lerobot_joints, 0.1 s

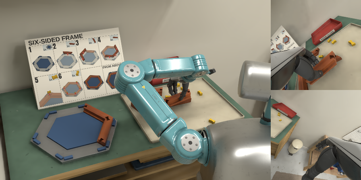R joints 165 68 -80 110 109 -115 47, 372 -333 299, 0 0 -100, 100 0 0, 96, tips 15 -12 123, 21 106 124, 4 106 125. L joints 140 42 -105 120 81 -96 107, 528 206 77, -2 -1 -100, -83 -56 2, 23, tips 15 -28 124, 22 -66 125, 5 -67 125. Torso joints 143. Base. Camera -648 448 891, 83 -4 -56, -3 -100 3
{"right_j1.pos": 165.5, "right_j2.pos": 68.3, "right_j3.pos": -79.6, "right_j4.pos": 109.9, "right_j5.pos": 109.4, "right_j6.pos": -115.2, "right_j7.pos": 46.8, "right_grip.pos": 100, "right_thumb_x.pos": 15.0, "right_thumb_y.pos": -12.0, "right_thumb_z.pos": 123.1, "right_index_x.pos": 21.2, "right_index_y.pos": 105.6, "right_index_z.pos": 124.3, "right_middle_x.pos": 4.0, "right_middle_y.pos": 106.3, "right_middle_z.pos": 125.3, "left_j1.pos": 139.9, "left_j2.pos": 42.0, "left_j3.pos": -104.7, "left_j4.pos": 119.7, "left_j5.pos": 80.7, "left_j6.pos": -96.4, "left_j7.pos": 107.1, "left_grip.pos": 24, "left_thumb_x.pos": 15.2, "left_thumb_y.pos": -28.0, "left_thumb_z.pos": 124.1, "left_index_x.pos": 22.0, "left_index_y.pos": -65.8, "left_index_z.pos": 125.1, "left_middle_x.pos": 4.8, "left_middle_y.pos": -66.7, "left_middle_z.pos": 125.3, "t1.pos": 143.2, "forward.pos": 0.0, "left.pos": 0.0, "turn_left.pos": 0.0}

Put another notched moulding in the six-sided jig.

{"right_j1.pos": 165.4, "right_j2.pos": 68.3, "right_j3.pos": -79.6, "right_j4.pos": 110.0, "right_j5.pos": 109.3, "right_j6.pos": -115.2, "right_j7.pos": 46.8, "right_grip.pos": 100, "right_thumb_x.pos": 15.0, "right_thumb_y.pos": -12.0, "right_thumb_z.pos": 123.1, "right_index_x.pos": 21.2, "right_index_y.pos": 105.6, "right_index_z.pos": 124.3, "right_middle_x.pos": 4.0, "right_middle_y.pos": 106.3, "right_middle_z.pos": 125.3, "left_j1.pos": 140.9, "left_j2.pos": 53.1, "left_j3.pos": -106.5, "left_j4.pos": 121.6, "left_j5.pos": 77.3, "left_j6.pos": -94.2, "left_j7.pos": 97.0, "left_grip.pos": 9, "left_thumb_x.pos": 17.3, "left_thumb_y.pos": -52.2, "left_thumb_z.pos": 115.6, "left_index_x.pos": 20.3, "left_index_y.pos": -50.7, "left_index_z.pos": 120.4, "left_middle_x.pos": 4.1, "left_middle_y.pos": -58.1, "left_middle_z.pos": 122.5, "t1.pos": 143.5, "forward.pos": -0.2, "left.pos": 0.1, "turn_left.pos": 0.0}
